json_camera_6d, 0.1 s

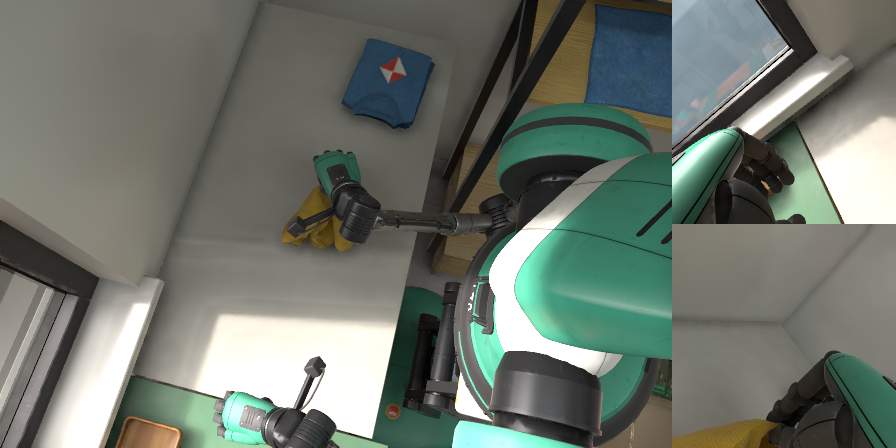R -20 -86 1080, -7 9 99, -30 -95 7, 0, tips 13 37 124, 21 49 125, 4 51 127, -12 47 122, -27 49 109. L -158 327 986, -13 29 95, 96 28 4, 28, tips 15 -25 124, 21 -68 126, 4 -68 125, -12 -69 122, -27 -70 110. Base. Camera 1199, 0 -33 -94
{"right": {"position": [-0.020, -0.086, 1.080], "rotation": [-0.952, 0.292, -0.090, -0.298, -0.952, 0.068], "gripper": 0.000, "thumb": [0.013, 0.037, 0.124], "index": [0.021, 0.049, 0.125], "middle": [0.004, 0.051, 0.127], "ring": [-0.012, 0.047, 0.122], "little": [-0.027, 0.049, 0.109]}, "left": {"position": [-0.158, 0.327, 0.986], "rotation": [0.252, -0.914, 0.319, 0.959, 0.279, 0.043], "gripper": 0.028, "thumb": [0.015, -0.025, 0.124], "index": [0.021, -0.068, 0.126], "middle": [0.004, -0.068, 0.125], "ring": [-0.012, -0.069, 0.122], "little": [-0.027, -0.070, 0.110]}, "base": [0.000, 0.000, 0.000]}

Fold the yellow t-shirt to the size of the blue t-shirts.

{"right": {"position": [-0.015, -0.095, 1.099], "rotation": [-0.971, 0.227, -0.071, -0.235, -0.965, 0.118], "gripper": 0.000, "thumb": [0.022, 0.083, 0.096], "index": [0.017, 0.022, 0.110], "middle": [0.005, 0.034, 0.118], "ring": [-0.012, 0.047, 0.122], "little": [-0.027, 0.049, 0.109]}, "left": {"position": [-0.158, 0.327, 0.986], "rotation": [0.252, -0.914, 0.319, 0.959, 0.279, 0.043], "gripper": 0.028, "thumb": [0.015, -0.026, 0.125], "index": [0.021, -0.068, 0.126], "middle": [0.004, -0.069, 0.126], "ring": [-0.012, -0.069, 0.122], "little": [-0.027, -0.071, 0.110]}, "base": [0.000, 0.000, 0.000]}
